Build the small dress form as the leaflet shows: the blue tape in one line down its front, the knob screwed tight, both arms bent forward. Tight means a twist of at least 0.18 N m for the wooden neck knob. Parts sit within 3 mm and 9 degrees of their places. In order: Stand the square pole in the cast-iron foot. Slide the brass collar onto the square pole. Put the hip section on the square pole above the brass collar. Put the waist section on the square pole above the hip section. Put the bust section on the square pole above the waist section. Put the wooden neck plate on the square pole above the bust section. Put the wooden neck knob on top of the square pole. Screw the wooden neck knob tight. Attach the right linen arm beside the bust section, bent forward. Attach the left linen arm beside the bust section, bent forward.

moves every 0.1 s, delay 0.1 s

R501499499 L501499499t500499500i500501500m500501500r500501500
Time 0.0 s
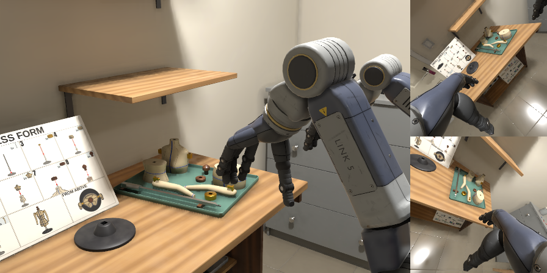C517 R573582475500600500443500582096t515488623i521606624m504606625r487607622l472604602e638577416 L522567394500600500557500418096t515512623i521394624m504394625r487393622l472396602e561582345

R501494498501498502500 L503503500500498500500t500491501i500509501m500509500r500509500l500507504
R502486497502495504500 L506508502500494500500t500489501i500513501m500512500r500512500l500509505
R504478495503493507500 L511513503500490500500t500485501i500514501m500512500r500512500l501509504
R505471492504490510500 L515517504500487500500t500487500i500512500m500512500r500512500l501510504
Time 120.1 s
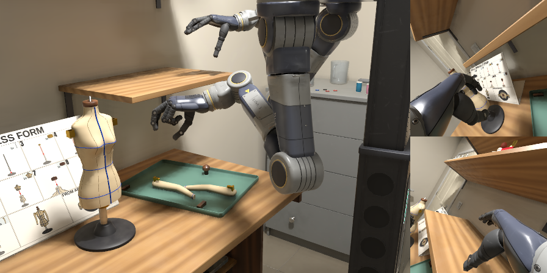C517 R498522580439574473426434488096t515488623i521606624m504606625r487607622l472604602e565571574 L475579510451587501587549503046t515484624i524422625m506423625r490460566l479461559e547581443

L525530534499511490500
L524530535499511490500
L522529537499511490500
L521529538498511490500
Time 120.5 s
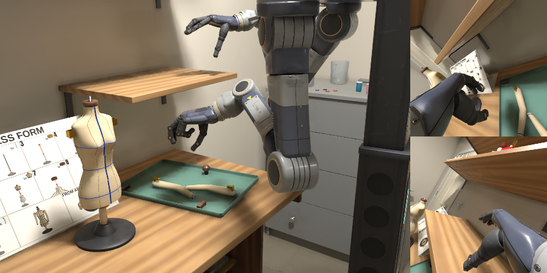C517 R498522580439574473426434488096t515488623i521606624m504606625r487607622l472604602e565571574 L485593526466594507593535487046t515484624i524422625m506423625r490460566l479461559e546583449

L520528539498511490500
L518528540498511491500
L516527542498511491500
L514527543497512491500
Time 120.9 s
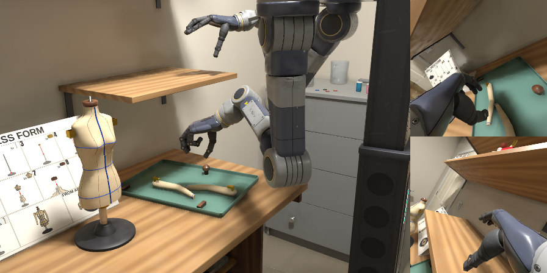C517 R498522580439574473426434488096t515488623i521606624m504606625r487607622l472604602e565571574 L493606545481598508593521471046t515484624i524422625m506423625r490460566l479461559e545584460

L511527543496512492500
L508527543496512493500e501496536
L506526543496513493500
L505522538496512494500
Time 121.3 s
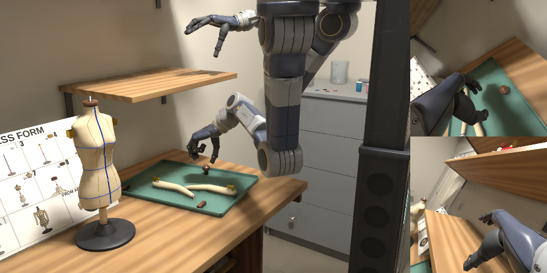C517 R498522581439574473426434488096t515488623i521606624m504606625r487607622l472604602e565571574 L498618565494600504588507453046t515484624i524422625m506423625r490460566l479461559e544582477

L501516528497509496500
L501510517498506498500
L500503505500503500500
hold
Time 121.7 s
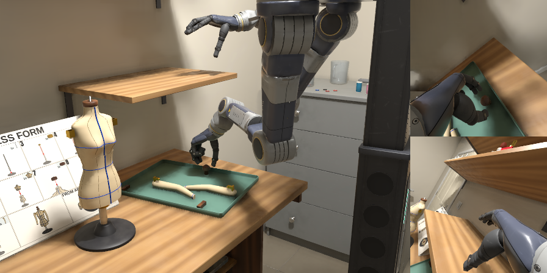C517 R498522581439574473426434488096t515488623i521606624m504606625r487607622l472604602e565571574 L499625576500600499582499442046t515484624i524422625m506423625r490460566l479461559e542580485

L500499498
hold
hold
L499505499
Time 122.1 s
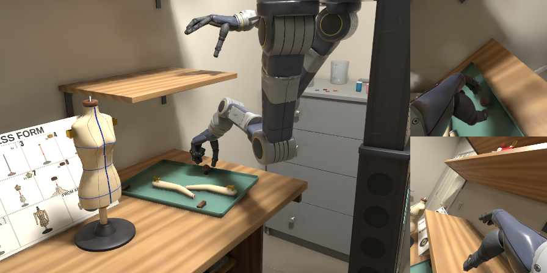C517 R498522580439574473426434488096t515488623i521606624m504606625r487607622l472604602e565571574 L498625576500600500581500442046t515484624i524422625m506423625r490460566l479461559e542580484

L499510498
L500511498
L501509499
L500505499
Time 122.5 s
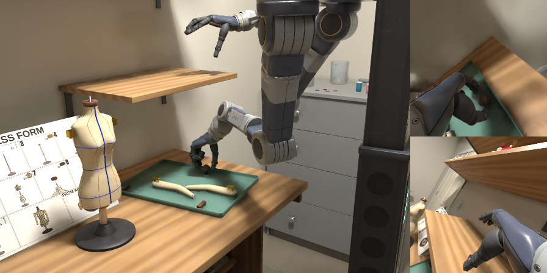C517 R498522581439574473426434488096t515488623i521606624m504606625r487607622l472604602e565571574 L498629575500600500582500442046t515484624i524422625m506423625r490460566l479461559e542580484

hold
hold
Lt500496500i500504500m500504500
Lt500495500i500505500m500505500
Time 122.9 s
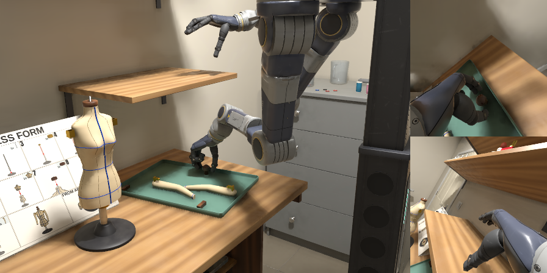C517 R498522581439574473426434488096t515488623i521606624m504606625r487607622l472604602e565571574 L498630575500600500582500442045t515483625i524423625m506424625r490460566l479461559e542580484

Lt500495500i500505500m500505500
Lt500495500i500505500m500505500
Lt500496500i500505500m500505500
Lt500496500i500505500m500505500
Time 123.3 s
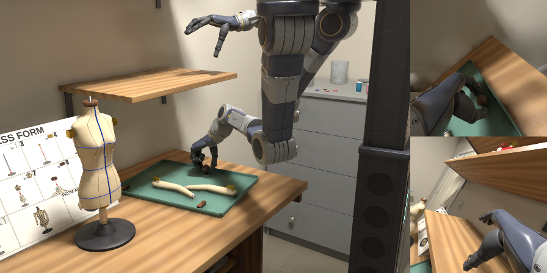C517 R498522581439574473426434488096t515488623i521606624m504606625r487607622l472604602e565571574 L498630575500600500582500442032t515477625i524430625m506430625r490460566l479461559e542580484

Lt500495500i500505500m500505500
Lt500495500i500505500m500505500
Lt500495500i500505500m500505500
Lt500499500i500501500m500505500
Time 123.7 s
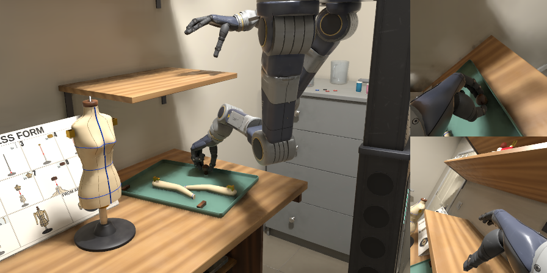C517 R498522581439574473426434488096t515488623i521606624m504606625r487607622l472604602e565571574 L498630575500600500582500442023t515473625i524435626m506436626r490460566l479461559e542580484

Lt500496499i500502499m500501499
Lt501490497i499504498m500503498r500500499l500500499
Lt501485496i499507498m500504497r500500497l500500497
Lt501489497i499505499m500504498l501500497
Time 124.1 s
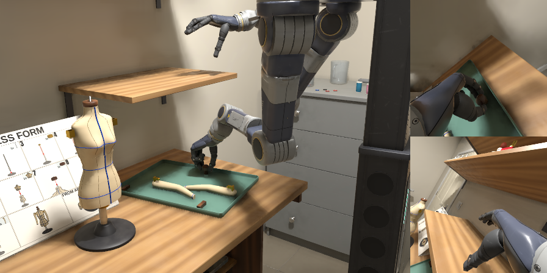C517 R498522581439574473426434488096t515488623i521606624m504606625r487607622l472604602e565571574 L498630575500600500582500442021t515472624i524435625m506436625r490460565l479461558e542580484

Li499506499r500500497
Lm500505499r500500497l501499497
hold
Lr500500497
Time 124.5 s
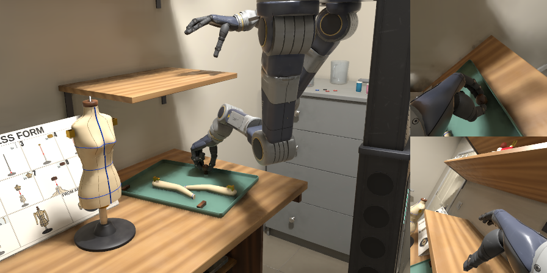C517 R498522581439574473426434488096t515488623i521606624m504606625r487607622l472604602e565571574 L498630575500600500582500442021t515472624i524435626m507436625r490460561l479460555e542580484

Lt501489497r500499497l500500498
Li499507498m499505498l500500498
Lr500499497l500500498
Lt501488497l500499498
Lr500499498
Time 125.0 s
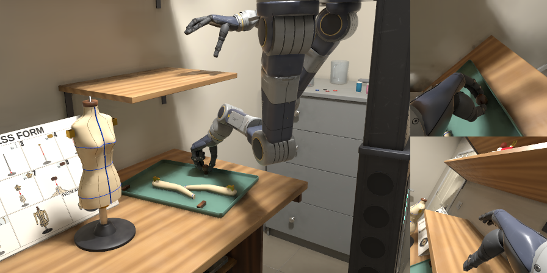C517 R498522581439574473426434488096t515488623i521606624m504606625r487607622l472604602e565571574 L498630575500600500582500442020t515472624i524435626m506437625r490459558l479460552e542580484

L501498499m500505498
L500488497500499500500t501487497m500506498r500499499l500499499
L498477493500498500500r499498499
L492470481501494500500i499508498
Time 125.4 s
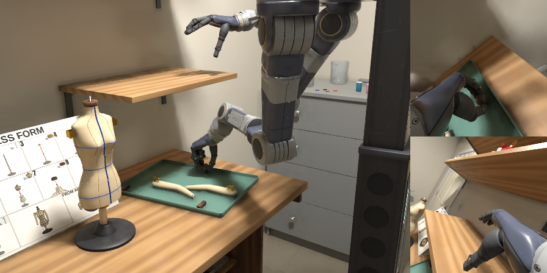C517 R498522581439574473426434488096t515488623i521606624m504606625r487607622l472604602e565571574 L498626575500600500582500443020t515471624i524435625m506437625r490458556l478459551e542580483

L486468468501490500500
L484468461501487501500t501486496
L484469459500485501500
L484471457500485501500
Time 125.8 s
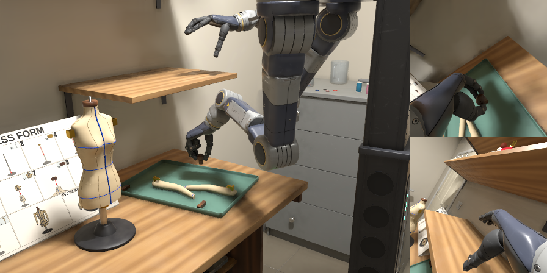C517 R498522580438574473426434488096t515488623i521606624m504606625r487607622l472604602e565571574 L492613561499600502590502457020t515471624i524436626m506437625r489457556l478458550e543582476

L485472456500484502500
L485472456500483502500
L486471456500484502500
L486471456500484503500
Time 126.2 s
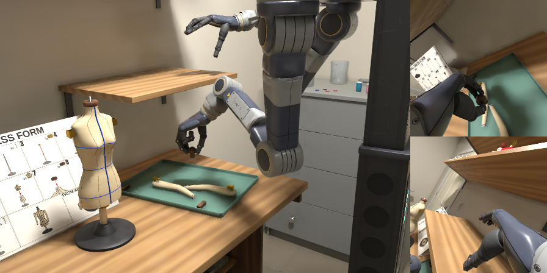C517 R498522581439574473426434488096t515488623i521606624m504606625r487607622l472604602e565571574 L486600542496600502598505480020t515471624i524436626m506437625r489457556l478458550e544583469

L485471456499483503500
L484470457499482502500
L484469459499482502500
L483468461499483502500
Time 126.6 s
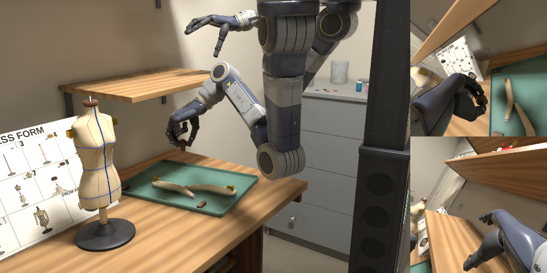C517 R498522580439574473426434488096t515488623i521606624m504606625r487607622l472604602e565571574 L480587523492600501600508505020t515471624i524436626m506437625r489457556l478458550e544583469

L482466462500483503500
L481464464500483502500e494495529
L479463466500484502500e489492537
L478463469500484501500
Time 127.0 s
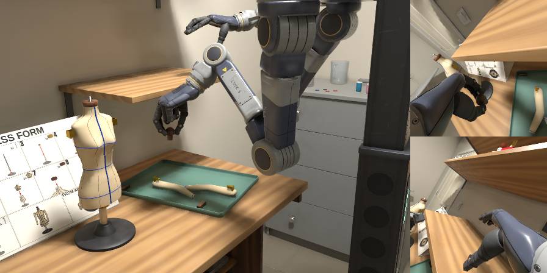C517 R498522580439574473426434488096t515488623i521606624m504606625r487607622l472604602e565571574 L473574509489599499596511527020t515471624i524436626m506437625r489457556l478458550e542582477

L476462470500483501500e479482546
L474462472500484501500t503486496i498508497m500506497e481474553
L473462474500484501500e481465556
L471462476500484500500e478456556
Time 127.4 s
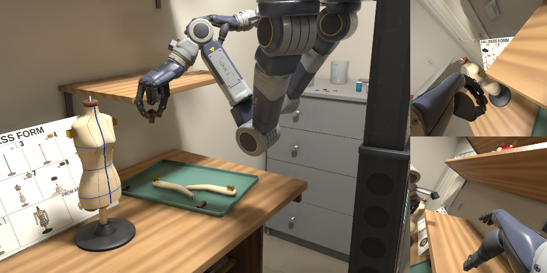C517 R498522580439574473426434488096t515488623i521606624m504606625r487607622l472604602e565571574 L461555494488599497584512552020t515471624i524436625m506437625r489457556l478458550e530570503

L468463478501484499500e474448551
L464467480501483498500e468446539
L461470481502483497500
L460475483502483497500
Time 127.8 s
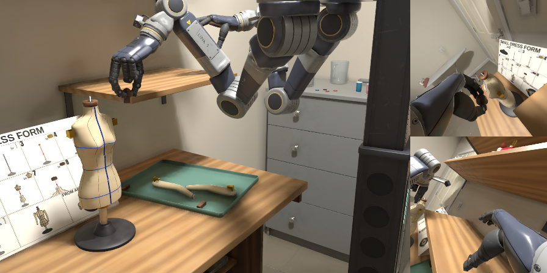C517 R498522581438574473426434488096t515488623i521606624m504606625r487607622l472604602e565571574 L449542485492600496571508570020t516471624i524435625m506437625r489457556l478458550e520552518

L461482485502484496500t500486496m500505498e464457505
L469490490502488497500e475464503
L480495494502492498500e482479498
L491498497
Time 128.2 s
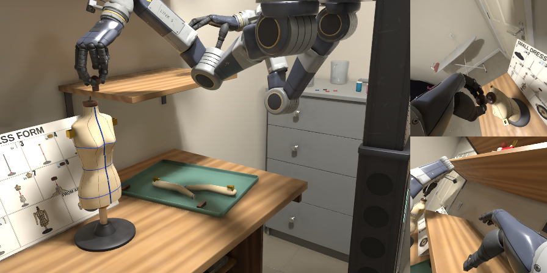C517 R498522580439574473426434488096t515488623i521606624m504606625r487607622l472604602e565571574 L432534478500600499552501585020t515471624i524436625m506437625r489457556l478458550e502532520

L498499499500499500500
hold
L501499500500500501500
hold
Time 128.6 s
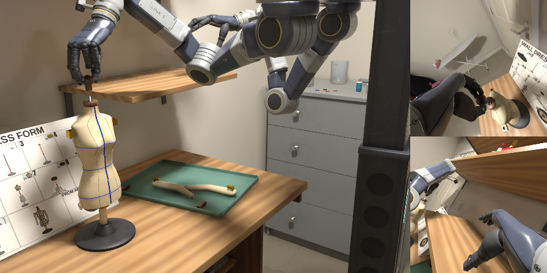C517 R498522580438574473426434488096t515488623i521606624m504606625r487607622l472604602e565571574 L431533478501600500550500587020t515471624i524436625m506437625r489457556l478458550e501532519

hold
L501500499
hold
L501500499
L501503499500500499500
L501507498501499498500
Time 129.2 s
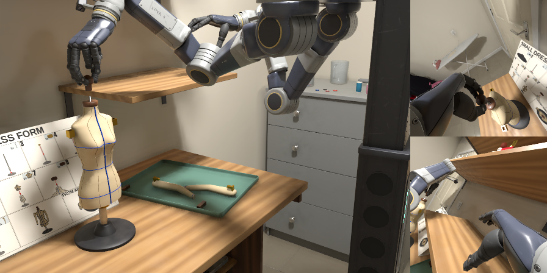C517 R498522580439574473426434488096t515488623i521606624m504606625r487607622l472604602e565571574 L431534478500600500550500587020t515471624i524436625m506437625r489457556l478458550e501532519

L501508498
L501507499
L501506499
L501505499
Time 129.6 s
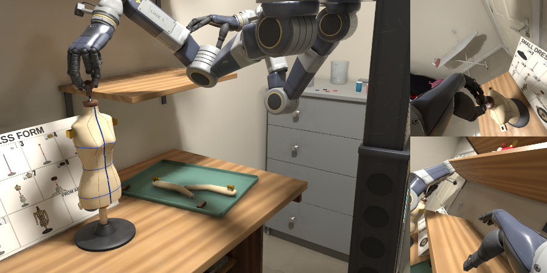C517 R498522580439574473426434488096t515488623i521606624m504606625r487607622l472604602e565571574 L431537478502600501549499587020t515471624i524436625m506437625r489457556l478458550e502534519

hold
hold
hold
L501501499
L501503499
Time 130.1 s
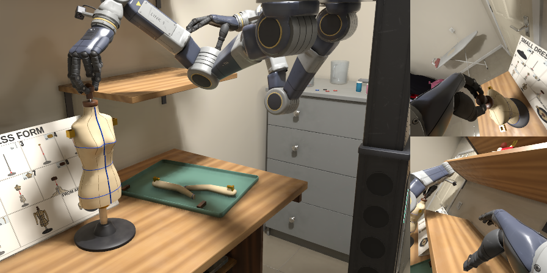C517 R498522580439574473426434488096t515488623i521606624m504606625r487607622l472604602e565571574 L431538478502600501549499587020t515471624i524436625m506437625r489457556l478458550e502535519

hold
hold
hold
L501500500500523500500
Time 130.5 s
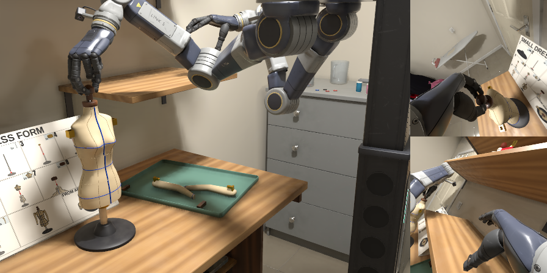C517 R498522580439574473426434488096t515488623i521606624m504606625r487607622l472604602e565571574 L431539478501600500549499587020t515471624i524436625m506437625r489457556l478458550e502535519

L501500500501545500500
L502500499501552500500
L502500498501553500500e494493499
L501500498501553500500
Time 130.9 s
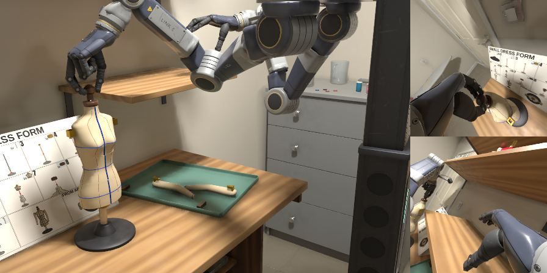C517 R498522580439574473426434488096t515488623i521606624m504606625r487607622l472604602e565571574 L431539478502600500595498531020t515472624i524436625m506437625r489457556l478458550e503535519

L500500499501553501500
L500500498501553501500e471480485
L501500498501553500500e471463488
L502500498501553500500e474448490
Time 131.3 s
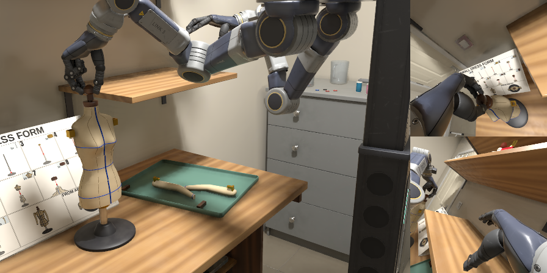C517 R498522580439574473426434488096t515488623i521606624m504606625r487607622l472604602e565571574 L431539477502600500588498453020t515471624i524436625m506437625r489457556l478458550e492525513

L502500500501550500500e479447489
L501499500501531500500e487464490
L501499500500511500500t500489497i499506499m500503499e496482497
Lt500496500i500502500m500501500
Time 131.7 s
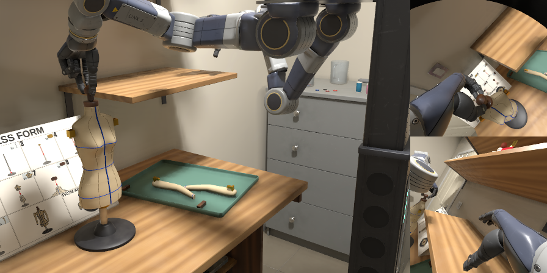C517 R498522580439574473426434488096t515488623i521606624m504606625r487607622l472604602e565571574 L430539478502600500557499418020t515472624i524435625m506437625r489457556l478458550e486509510

Lt500501500i500499500m500499500e502494502
Lt500502500i500498500m500498500
L501500499t500503500i500497500m500497500
Lt500504500i500496500m500496500
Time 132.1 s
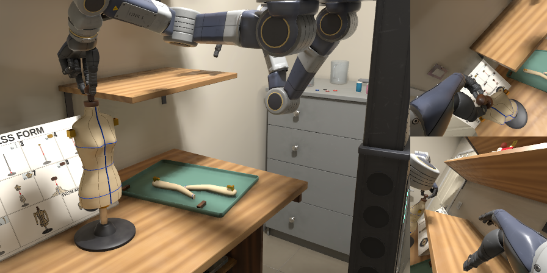C517 R498522580439574473426434488096t515488623i521606624m504606625r487607622l472604602e565571574 L431539478502600500557499418025t515474625i524433625m506435625r489457556l478458550e486507510

Lt500506500i500494500m500493500r500502504l500502504
Ll500501503
Lt500503500r500502507l501502506
Lr500500504l501500502
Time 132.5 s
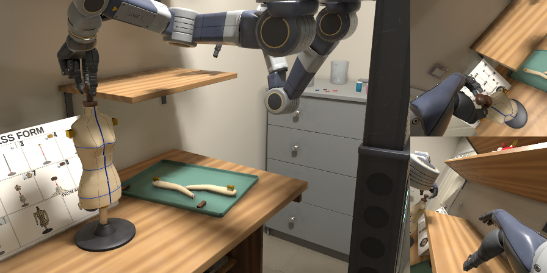C517 R498522580439574473426434488096t515488623i521606624m504606625r487607622l472604602e565571574 L431539478502600500557499418037t515479625i524427625m506428625r490459560l478460554e486507510

Lm500499501r500500502l501502503
Lr500500502l501501503e501497501
Lt500499500l500501504e502494502
L501499500r500500502l500500502e502492502
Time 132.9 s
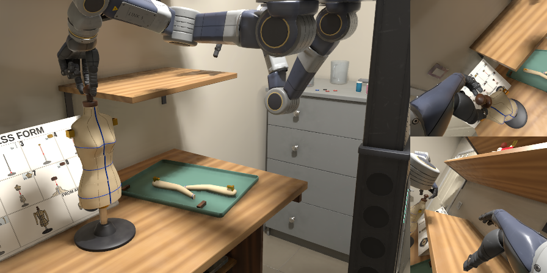C517 R498522580439574473426434488096t515488623i521606624m504606625r487607622l472604602e565571574 L431539477502600500557499418038t515480625i524427625m506427626r490459564l479461558e486506510

L501499500500496501500r500500502e504488503
L501499500500477500500l501500501e519478516
L502499500499458500500e533486528
L503498500499449500500r500501501
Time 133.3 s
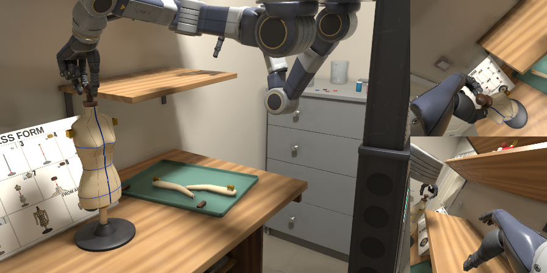C517 R498522580439574473426434488096t515488623i521606624m504606625r487607622l472604602e565571574 L430540477502600501581499441037t515479625i524427625m506427626r490459566l479461560e494499517

L503499500499446500500
L501499500499447500500
L500499500498449500500
L500499499498450500500
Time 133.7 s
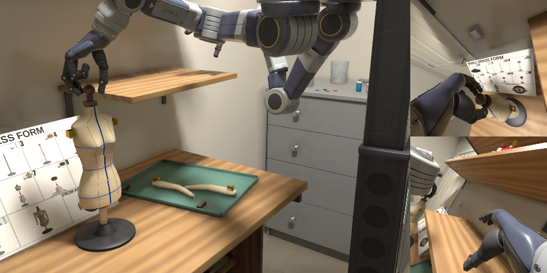C517 R498522581439574473426434488096t515488623i521606624m504606625r487607622l472604602e565571574 L431539478503600501599497516037t515479625i524427625m506427626r490460566l479461560e509510528

L500499499498451501500
L500499500499451501500
L500499500499450500500
L500500499499448500500e482504491
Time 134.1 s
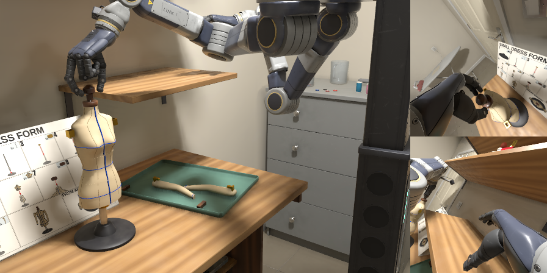C517 R498522580439574473426434488096t515488623i521606624m504606625r487607622l472604602e565571574 L431539478502600501561498579037t515479625i524427625m506427626r490460566l479461560e511520528

L500500498499447500500e476492489
L500500498499447500500
L501500498500447500500t500498500i500501500m500502500e462478479
L501499499500461500500t500494500i500505500m500506500e473473484
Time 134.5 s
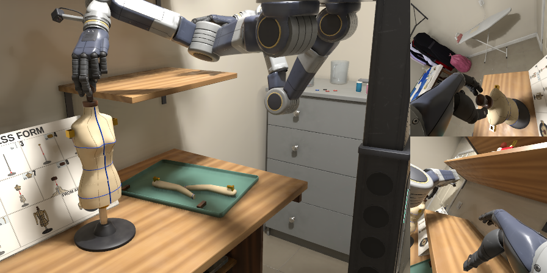C517 R498522581439574473426434488096t515488623i521606624m504606625r487607622l472604602e565571574 L431540478501600500485500599036t515479625i524427625m506428626r490460566l479461560e499515522

L501497500500483501500
Lt500494500i500505500m500506500e500490500
L503499501501500501500t500495500i500505500m500506500
L502499501t500495500i500505500m501506500
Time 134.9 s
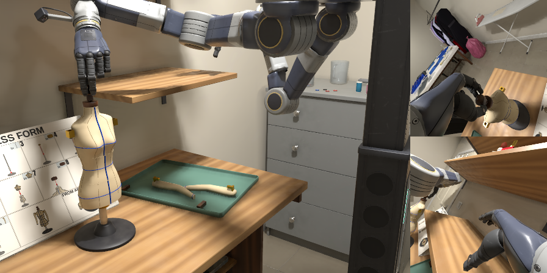C517 R498522580439574473426434488096t515488623i521606624m504606625r487607622l472604602e565571574 L431539478500600500470500595024t515472625i524433625m506434626r490460566l479461560e497509521

L501500500500500500500t500500499i500505500m501501499
L500500499t500497499i500501500m500503499
Lt500490498i499503499m500505498r500500499l500499498
Lt501484496i499504498m499507497r500500497l501500497
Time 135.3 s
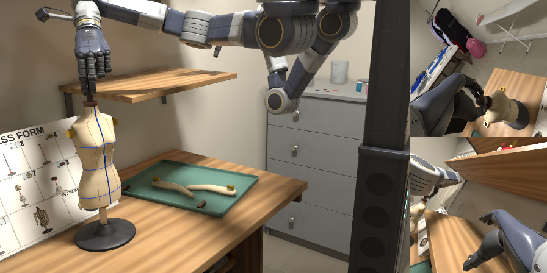C517 R498522580439574473426434488096t515488623i521606624m504606625r487607622l472604602e565571574 L430539478500600500470500595022t515473625i524435626m506436626r490460566l479461560e497509520

Li499505498
Lt501485496i499507498m500508497r500500497l501500497
Lt501486496m500508497r500500497
L501500499500514500500l500500497e511500508
L501500499501536500500r500500497l500500498
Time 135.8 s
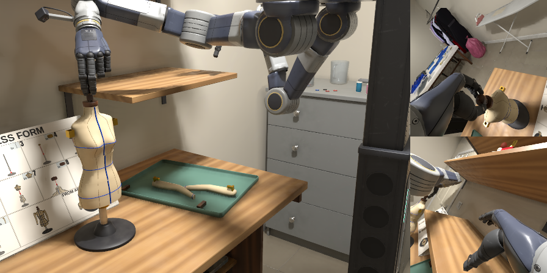C517 R498522580439574473426434488096t515488623i521606624m504606625r487607622l472604602e565571574 L430539478500600500473500596020t516471625i524435625m506436626r490460562l479461556e499509522

L502499500500549500500t500485496l500500498e538506522
L502499500499553501500i499508498m500508497r500499497l500499498
L502499499500553501500e531491514
L501499499500551500500r500499498l500499498e524475509
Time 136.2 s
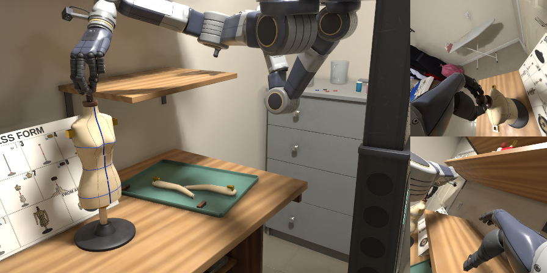C517 R498522581439574473426434488096t515488623i521606624m504606625r487607622l472604602e565571574 L431539478500600501534499594020t516471625i524435625m506436625r490460559l479461553e511510529

L500499499499548501500e516463503
L501499498499545501500
L502499498500543501500t500484495r500499499l500499499e498457491
L501500498500542501500e486470488
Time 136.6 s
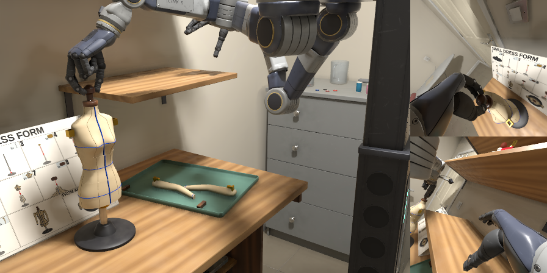C517 R498522580439574473426434488096t515488623i521606624m504606625r487607622l472604602e565571574 L431539478501600500592499540020t516471625i524436625m506436625r490459557l478460552e517491530

L501499499500542501500e474494488
L501499499500545500500r500499499l500499500e465503485
L500500499500550500500
L500500499500553500500
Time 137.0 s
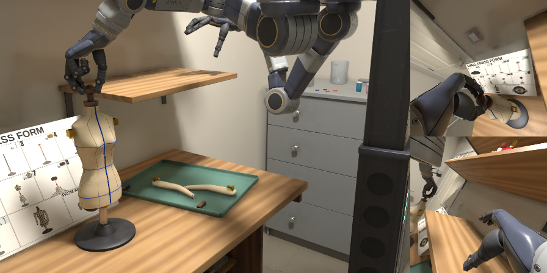C517 R498522580438574473426434488096t515488623i521606624m504606625r487607622l472604602e565571574 L431539478500600500597499474020t516471624i524436625m506436625r490458556l478458551e504488522

L501499499500553500500e459488465
L502499498501543500500
L502499498501523500500
Lt500491498i499504499m500504499
